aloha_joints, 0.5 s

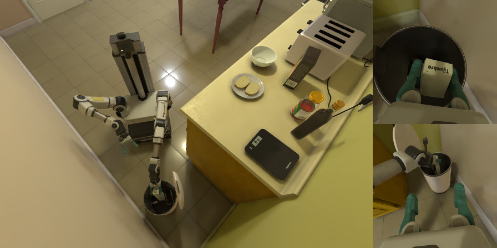R joints 86 58 111 138 74 -36 61, 469 -100 578, 80 32 -51, 40 -91 5, 72. L joints -10 77 16 31 -32 28 22, 762 17 400, 72 -10 -69, -13 -99 0, 49. Torso joints 114. Camera 938 191 1741, -45 10 -89, 19 98 1
[-0.170, 1.342, 0.277, 0.538, -0.562, 0.497, 0.379, 0.68, 1.497, 1.008, 1.930, 2.402, 1.295, -0.623, 1.057, 1.00, 0.114]

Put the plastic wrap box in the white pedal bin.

[-0.172, 1.320, 0.268, 0.552, -0.550, 0.502, 0.376, 0.61, 1.505, 1.007, 1.954, 2.391, 1.339, -0.629, 1.024, 1.00, 0.062]
